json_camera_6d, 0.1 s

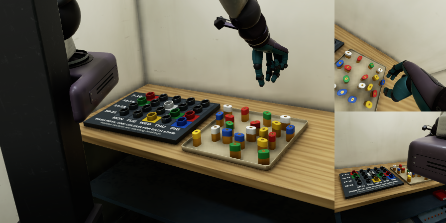R 275 -90 1241, 9 92 38, 70 -33 63, 29, tips 15 25 124, 23 69 126, 6 69 125, -10 40 66, -21 39 60. Camera 629, -9 -92 -39
{"arm": {"position": [0.275, -0.090, 1.241], "rotation": [-0.708, -0.211, 0.674, 0.700, -0.333, 0.631], "gripper": 0.029, "thumb": [0.015, 0.025, 0.124], "index": [0.023, 0.069, 0.126], "middle": [0.006, 0.069, 0.125], "ring": [-0.010, 0.040, 0.066], "little": [-0.021, 0.039, 0.060]}}

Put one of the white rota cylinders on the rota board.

{"arm": {"position": [0.278, -0.087, 1.246], "rotation": [-0.711, -0.210, 0.671, 0.697, -0.333, 0.635], "gripper": 0.029, "thumb": [0.015, 0.025, 0.124], "index": [0.023, 0.069, 0.126], "middle": [0.006, 0.068, 0.125], "ring": [-0.010, 0.040, 0.066], "little": [-0.021, 0.039, 0.060]}}
